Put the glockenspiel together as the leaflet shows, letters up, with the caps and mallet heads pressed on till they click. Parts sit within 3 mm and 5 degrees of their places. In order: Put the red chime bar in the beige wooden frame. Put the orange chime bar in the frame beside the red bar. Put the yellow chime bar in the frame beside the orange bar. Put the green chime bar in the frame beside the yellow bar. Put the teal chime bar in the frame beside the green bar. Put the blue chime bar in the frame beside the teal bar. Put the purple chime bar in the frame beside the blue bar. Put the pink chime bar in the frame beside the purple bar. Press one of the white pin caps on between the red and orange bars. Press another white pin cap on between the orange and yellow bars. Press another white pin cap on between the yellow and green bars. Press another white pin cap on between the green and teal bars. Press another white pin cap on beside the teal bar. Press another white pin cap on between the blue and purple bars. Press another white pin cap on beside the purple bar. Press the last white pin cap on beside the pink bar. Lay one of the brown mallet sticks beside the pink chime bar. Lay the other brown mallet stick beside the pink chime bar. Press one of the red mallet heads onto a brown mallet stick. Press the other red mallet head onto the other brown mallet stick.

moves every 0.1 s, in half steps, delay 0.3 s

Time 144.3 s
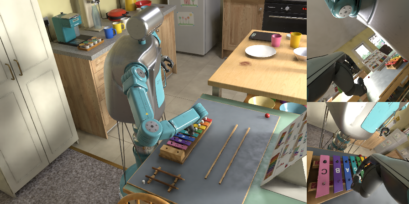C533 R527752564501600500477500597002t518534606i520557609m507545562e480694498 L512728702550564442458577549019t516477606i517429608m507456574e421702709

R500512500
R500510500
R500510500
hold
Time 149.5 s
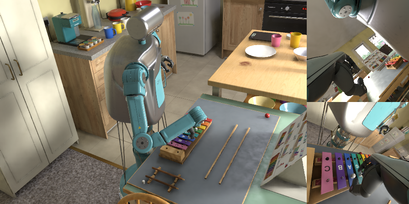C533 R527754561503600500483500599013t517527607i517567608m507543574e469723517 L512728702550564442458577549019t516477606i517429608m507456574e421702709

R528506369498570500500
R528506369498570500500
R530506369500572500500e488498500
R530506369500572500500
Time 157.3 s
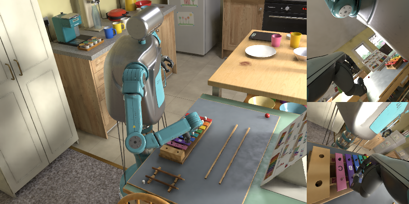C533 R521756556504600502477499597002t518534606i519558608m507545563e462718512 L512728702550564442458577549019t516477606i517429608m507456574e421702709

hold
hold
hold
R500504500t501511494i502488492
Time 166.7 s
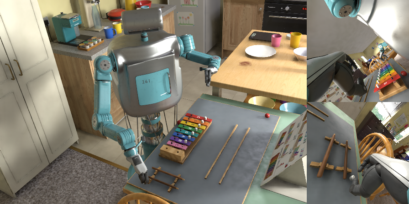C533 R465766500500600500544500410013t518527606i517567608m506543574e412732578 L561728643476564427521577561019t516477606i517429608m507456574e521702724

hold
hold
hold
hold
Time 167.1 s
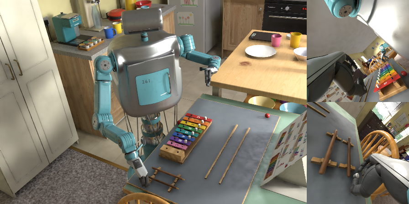C533 R465771501500600500545500411013t518527606i517567608m506543574e412733580 L561728643476564427521577561019t516477606i517429608m507456574e521702724

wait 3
Rt500505500i501495500
R498498500
Ri500495500
Ri500495500
Rt500501500i500495500
Rt500502500i501495500
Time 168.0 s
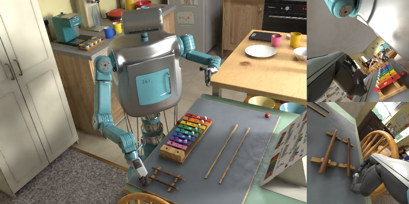C533 R465770500500600500545500411007t518531606i518563608m506543574e412733580 L561728643476564427521577561019t516477606i517429608m507456574e521702724

Rt500503500i501495500
Rt500500499i500499499
Rt500502498i500497497m500500499
Rt501506497i501494496m500500497
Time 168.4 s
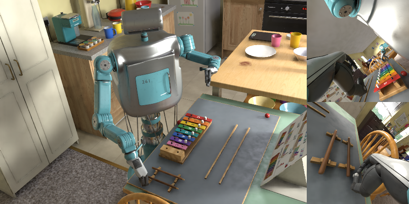C533 R465770501500600500545500411003t518533607i518558608m506543574e412733580 L561728643476564427521577561019t516477606i517429608m507456574e521702724

R500494500t501507497i501493497
R500482500t501507497i501492496m500500497
R506466503t501508497m500500497
R516452512m500500497
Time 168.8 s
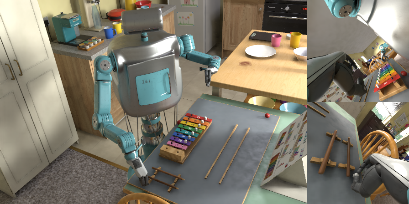C533 R465770501500600500545500411002t518534606i518558608m506544572e412733580 L561728643476564427521577561019t516477606i517429608m507456574e521702724

R532452530m500500497
R553464550
R573474567500498500500t501508496m500500497
R589476579e538510515
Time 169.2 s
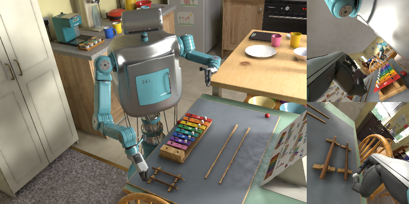C533 R467762502500600500545500411002t518534606i518557608m506544568e412733579 L561728643476564427521577561019t516477606i517429608m507456574e521702724

R596474587m500500497e530500498
R598474588500498500500e521488475
R598474588e523478461
R596476589502498500500i502491496m500501499e536472453
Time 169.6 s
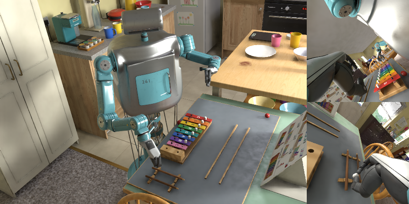C533 R484756518500600500545500411002t517534606i518557608m506544565e419735582 L561728643476564427521577561019t516477606i517429608m507456574e521702724

R589478583e550476465
R576482571502498500500e559488490
R557488551e551496508
R534498532
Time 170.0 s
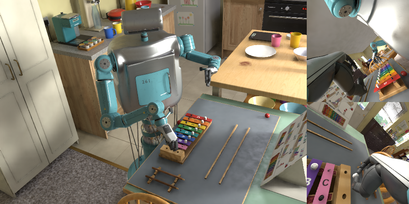C533 R504751537500600499546500411002t518534606i519557608m506544563e425731575 L561728643476564427521576561019t516477606i517429608m507456574e521702724

R518508516
R507512505
R500510500
R498506500
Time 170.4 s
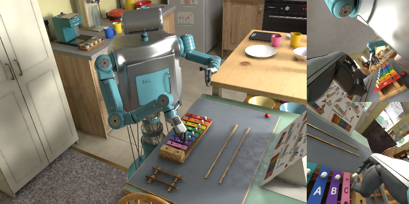C533 R515749547500600500547500412002t517534606i519557609m506545563e435729575 L561728643476564427521577561019t516477606i517429608m507456574e521702724

hold
hold
hold
R500512498498500502500
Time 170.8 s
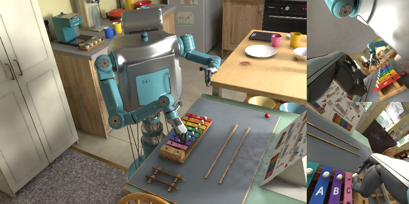C533 R515751547500600500547500412002t517534606i519557609m506545563e436730576 L561728643476564427521577561019t516477606i517429608m507456574e521702724

R498522498497500506500
R498524498497500506500
R500522498496500502500
R500518500
R500512500
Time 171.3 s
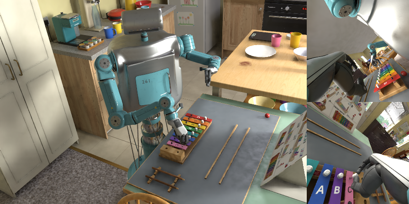C533 R515754547497600499547500412002t517534606i519557609m506545563e436730576 L561728643476564427521577561019t516477606i517429608m507456574e521702724

R500508500
R500510500
hold
hold
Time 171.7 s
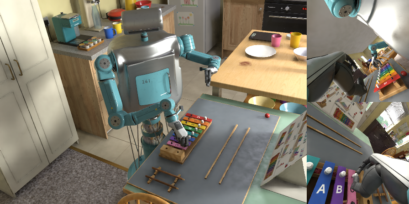C533 R515757547497600498547499412002t517534606i519557609m506545563e435731577 L561728643476564427521577561019t516477606i517429608m507456574e521702724

hold
R500504500t503512494i502488492
R500508500t503515492i503485490
R500512500
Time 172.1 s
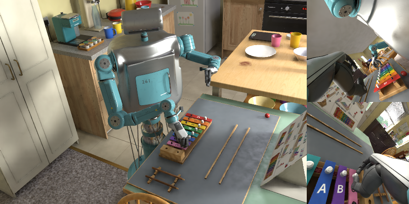C533 R515758547497600497547499412002t517534606i519557609m506545563e435731577 L561728643476564427521577561019t516477606i517429608m507456574e521702724

R500514498500500502500t503516491i504484489
Rt503516492
R500512498
hold
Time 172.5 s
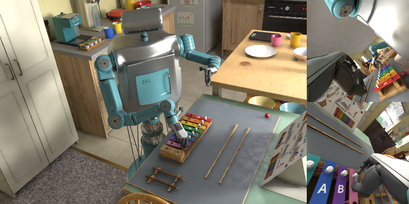C533 R515759547497600497547499412002t518534606i518557609m506545563e434731578 L561728643476564427521577561019t516477606i517429608m507456574e521702724

hold
R500504498
R500496498
hold
R500496500
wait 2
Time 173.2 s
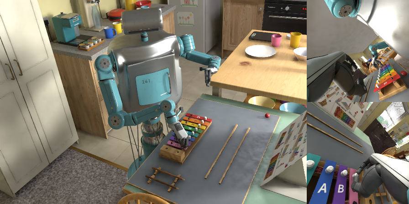C533 R515759547496600498547500412002t518534606i518557609m506545563e435731578 L561728643476564427521577561019t516477606i517429608m507456574e521702724

R500498500t501509496i502491495
Rt500500499i500499500
Rt500499500i500501500
R500496498t500498500i500502500
R498488496500502500500t500497501i500503500
R495478493500506502500t500495500i499507499m500499503
R487480473499518504500t500494500i499508499m500499507
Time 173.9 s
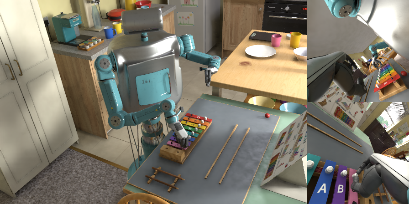C533 R515758547496600497547500412002t518533607i518557609m506545563e435731578 L561728643476564427521577561019t516477606i517429608m507456574e521702724

R473486449497534508500t500497499m500499508
R456498425496552515500m500500506e525480479
R444506410497568521500m500500504e535472473
R435510405499576522500m500500503
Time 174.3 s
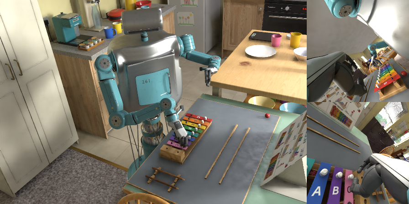C533 R513755544495600497541500409011t518528607i518564608m506544566e436730576 L561728643476564427521577561019t516477606i517429608m507456574e521702724

R435512414501576524500e548456468
R442512429503572522500e543442454
R452508442505564520500e538434451
R467506460504546514500e530446464
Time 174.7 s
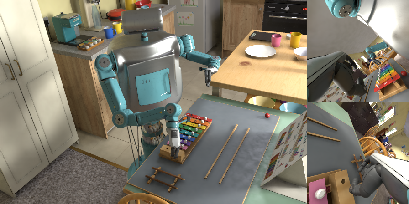C533 R502755526481598502496501400013t518527606i517567608m506543573e444725572 L561728643476564427521577561019t516477606i517429608m507456574e521702724

R479502476503528508500e517462478
Re507480489
R498500496500502500500
hold
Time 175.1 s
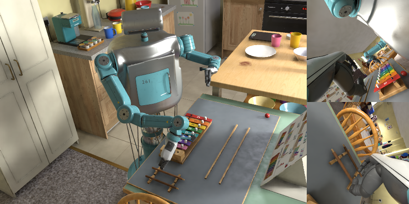C533 R491757514471594516452500412013t518527606i517567608m506543574e452712563 L561728643476564427521576561019t516477606i517429608m507456574e521702724

R500500500500500500500
R500502502
R500512502
R500522500
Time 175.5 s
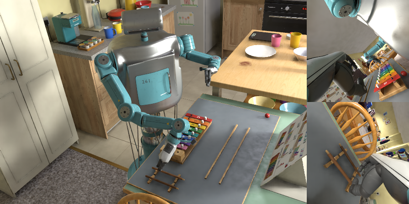C533 R490757513471594518447500415013t518527606i517567608m506543574e453710561 L561728643476564427521577561019t516477606i517429608m507456574e521702724

R500536500e502498500
R500544500e502496498
R498542500e504496498
R500534500e506496499
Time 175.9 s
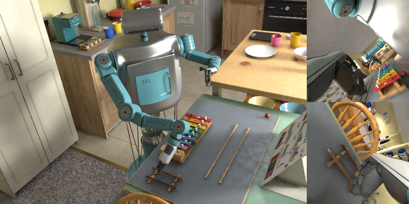C533 R490761513471594518447500415013t518527606i517567608m506543574e453710562 L561728643476564427521577561019t516477606i517429608m507456574e521702724

R500520500e504494498
R500510500e502496498
Re500498498
R500502500
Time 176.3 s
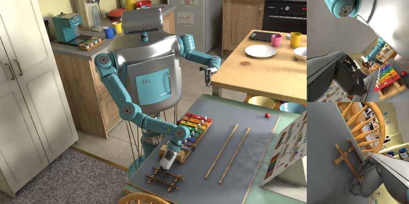C533 R489769513471594518447500415013t518527606i517567608m506543574e454709562 L561728643476564427521577561019t516477606i517429608m507456574e521702724

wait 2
Rt500503500i500497500
Rt500505500i501495500
Ri501495500
Ri501495500
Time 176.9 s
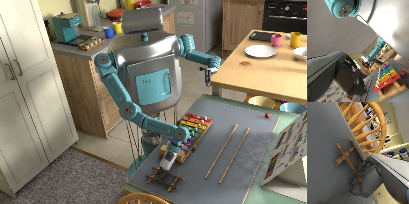C533 R490770513471594518447500415013t518527606i517567608m506543574e454709561 L561728643476564427521577561019t516477606i517429608m507456574e521702724

Rt500502500i500495500
Ri500495500
Rt500502500i501495500
Rt500503500i501494500
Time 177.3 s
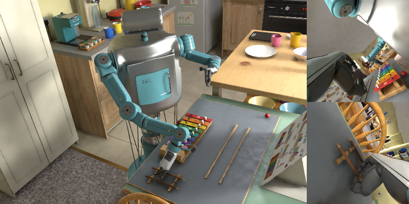C533 R489770513471594518447500415005t518532606i518561608m506543574e454709561 L561728643476564427521577561019t516477606i517429608m507456574e521702724

Rt500504500i500499499
Rt500500499i500498498
Rt500502498i500496497m500500499
Rt500505497i501493496m500500497
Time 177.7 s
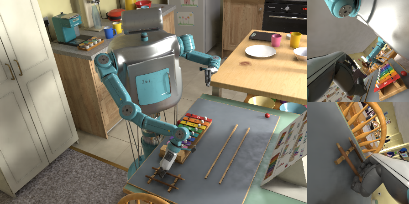C533 R489770513471594518447500415001t518534606i519556609m506543574e454709561 L561728643476564427521577561019t516477606i517429608m507456574e521702724

R502498500t501506497i502493496
R502486500t501506497i502492496m500500497
R502472502498500496500i501493497m500500497e480494482
R505460509490498487500m500500497e451504476
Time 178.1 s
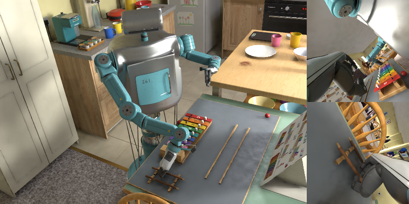C533 R489770513471594518447500415000t518535606i519555608m506543573e454709561 L561728643476564427521576561019t516477606i517429608m507456574e521702724

R510452517485494474500m500500497
R516450528477492459500
R520452534471492449500m500500497
R523452539468490440500
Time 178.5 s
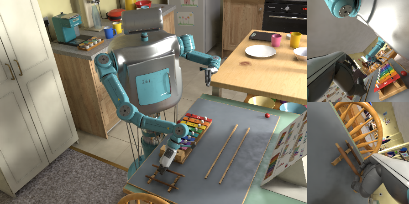C533 R490765513475596515448499415000t518535605i519554608m506543569e450709558 L561728643476564427521577561019t516477606i517429608m507456574e521702724

R528452543465488432500
R528452545464486426500m500501498
R530452543466486426500
R532452542468486425500
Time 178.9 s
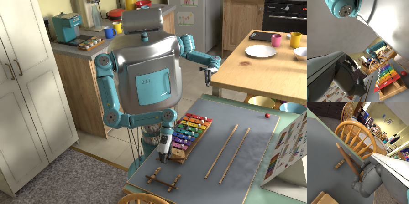C533 R496754520510599494454500411000t518535605i519554608m506543565e431716559 L561728643476564427521577561019t516477606i517429608m507456574e521702724

R532454542470488423500
R529460537475488429500
R526470531478488440500
R519490520484492458500
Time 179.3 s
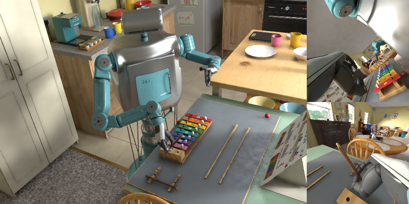C533 R504743528561576476463500407000t518535605i519554608m506544563e413725567 L561728643476564427521577561019t516477606i517429608m507456574e521702724

R512514513493496475500
R505524505496498488500e492506515
R502522502
R500514500
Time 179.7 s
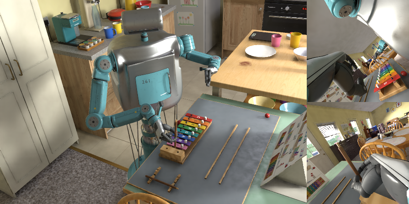C533 R510735535588539473470500405000t518535605i519554608m506544563e405730577 L561728643476564427521577561019t516477606i517429608m507456574e521702724

hold
hold
hold
R500506498498500500500
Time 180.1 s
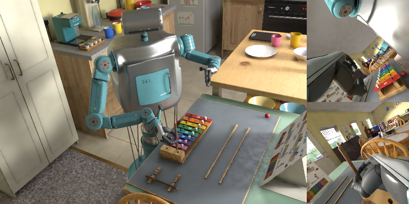C533 R511739536590534473471500404000t518535605i519554608m506544563e404731579 L561728643476564427521576561019t516477606i517429608m507456574e521702724

R501510496
R502512498498500500500
R502510498
R500510500
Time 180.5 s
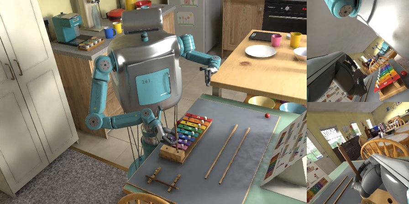C533 R511740536590534473471499404000t518535605i519554608m506544563e404731580 L561728643476564427521577561019t516477606i517429608m507456574e521702724

R500508500
R500508500
R500508500
hold
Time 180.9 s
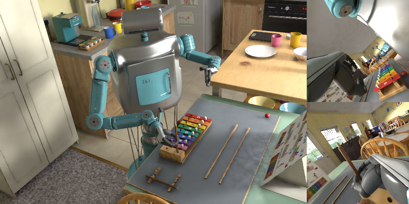C533 R511743535590534472471498404000t518535605i519554608m506544563e404732581 L561728643476564427521577561019t516477606i517429608m507456574e521702724

hold
hold
R500492500
R500484500
R500482498
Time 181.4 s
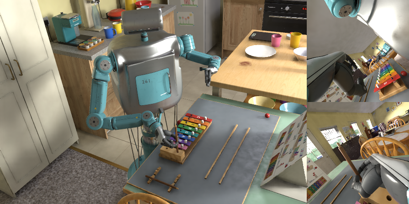C533 R511744535590534472471499404000t518535605i519554608m506544563e404732581 L561728643476564427521577561019t516477606i517429608m507456574e521702724

R500482498
R500488500
hold
hold
